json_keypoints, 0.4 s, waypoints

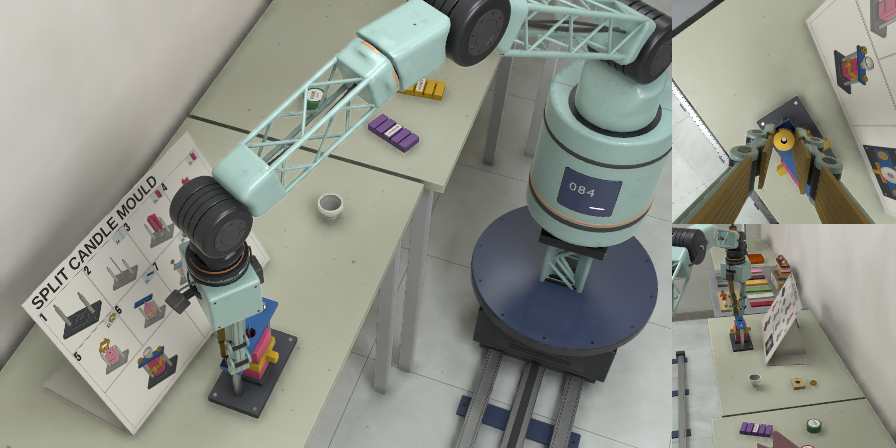R 935 -466 143, 0 0 -100, -65 -76 0, 25. Base. Camera 1635 -8 1419, -61 -24 -76, -37 93 0
{"arm": {"points": [935.9, -466.2, 262.7, 950.0, -449.0, 142.6, 920.8, -483.0, 142.7]}, "base": [0.0, 0.0, 0.000]}

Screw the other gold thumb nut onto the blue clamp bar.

{"arm": {"points": [935.7, -466.1, 264.6, 954.4, -444.2, 144.6, 916.0, -487.8, 144.7]}, "base": [0.1, 0.0, 0.000]}
